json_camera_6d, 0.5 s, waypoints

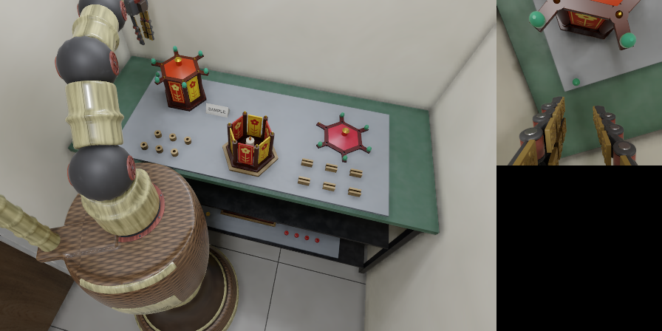R -434 -539 1297, -2 54 84, -49 73 -48, 33. Base. Camera 1039, 2 -54 -84
{"arm": {"position": [-0.434, -0.539, 1.297], "rotation": [0.873, 0.418, -0.251, -0.487, 0.731, -0.478], "gripper": 0.033}, "base": [0.000, 0.000, 0.000]}

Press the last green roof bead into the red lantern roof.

{"arm": {"position": [-0.430, -0.459, 1.432], "rotation": [0.873, 0.420, -0.249, -0.488, 0.731, -0.477], "gripper": 0.033}, "base": [0.000, 0.000, 0.000]}
